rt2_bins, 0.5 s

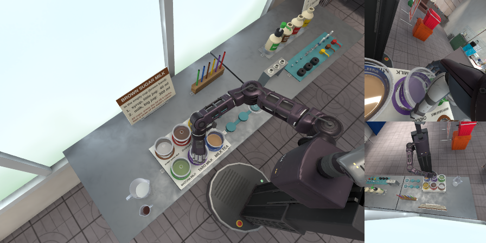R 418 79 155, -1 -1 -100, -63 78 0, 81, tips 8 -15 101, 20 91 102, 1 92 101, -14 87 100, -24 95 80. Base. Camera 362 353 1186, 20 -32 -93, -82 -57 2

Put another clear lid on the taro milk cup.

0 128 128 128 128 128 128 0 127 113 122 128 136 125 129 137 127 128 138 126 128 128 128 128 128 128
